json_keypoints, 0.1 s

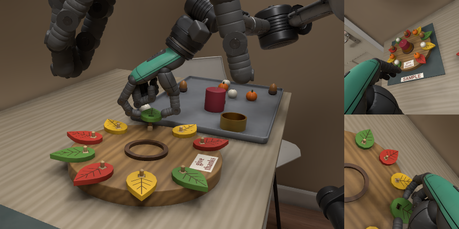R 487 -130 44, -8 2 -100, 100 5 -8, 23, tips 17 21 107, 17 71 108, 6 45 62, -10 43 56, -22 42 51. L 440 269 232, 0 0 -100, -100 0 0, 96, tips 15 12 123, 21 -106 124, 4 -106 125, -13 -107 122, -28 -104 102. Base. Camera 416 530 282, 4 -95 -32, -100 -7 6
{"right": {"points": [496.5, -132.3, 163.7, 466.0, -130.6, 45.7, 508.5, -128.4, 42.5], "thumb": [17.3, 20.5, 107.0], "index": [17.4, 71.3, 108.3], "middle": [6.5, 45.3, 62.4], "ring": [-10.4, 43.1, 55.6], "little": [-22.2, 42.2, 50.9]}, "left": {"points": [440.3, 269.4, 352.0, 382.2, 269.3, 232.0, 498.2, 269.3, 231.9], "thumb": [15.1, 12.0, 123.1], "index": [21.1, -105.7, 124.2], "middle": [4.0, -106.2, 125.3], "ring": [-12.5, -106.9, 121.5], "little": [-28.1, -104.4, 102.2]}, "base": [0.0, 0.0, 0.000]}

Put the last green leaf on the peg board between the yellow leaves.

{"right": {"points": [496.6, -132.5, 158.3, 473.2, -130.0, 39.8, 500.5, -128.6, 37.7], "thumb": [17.0, 32.1, 103.7], "index": [19.1, 59.2, 103.6], "middle": [6.5, 44.5, 63.2], "ring": [-10.6, 43.4, 55.3], "little": [-21.8, 42.2, 51.0]}, "left": {"points": [440.2, 269.3, 352.0, 382.1, 269.2, 232.1, 498.1, 269.3, 232.0]}}
